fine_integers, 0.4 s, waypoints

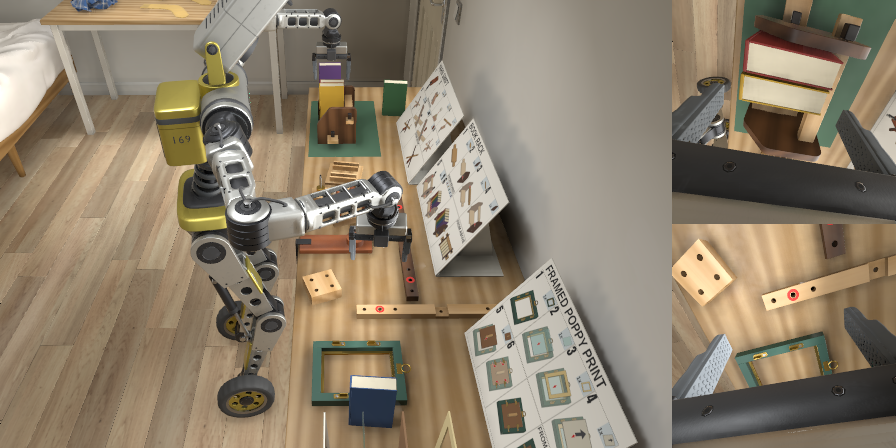R 368 -427 210, 2 10 -99, 97 -23 0, 110. L 428 537 218, 0 -1 -100, 98 -18 0, 110. Base. Camera 104 -1294 1068, 14 75 -65, 98 -18 0
36798,-42732,21023,-24158,-19034,-1260,11000,42782,53713,21843,24121,20091,-80,10979,0,0,0

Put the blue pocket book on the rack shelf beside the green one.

31280,-58214,19186,-24642,-18991,-585,11000,42802,53711,21863,24124,20096,-50,10980,-4,1,4
